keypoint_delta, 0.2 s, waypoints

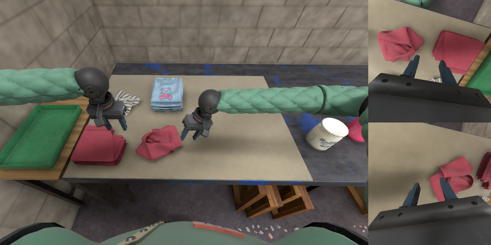R 22 600 387, -35 93 -12, -90 -37 -25, 50. L -258 498 368, 1 100 0, -100 1 1, 50. Base. Head 0 52. Camera 1520, 0 79 62, 100 0 0

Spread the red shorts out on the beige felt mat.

R521534512476495492485482484 L500500500 B500500500
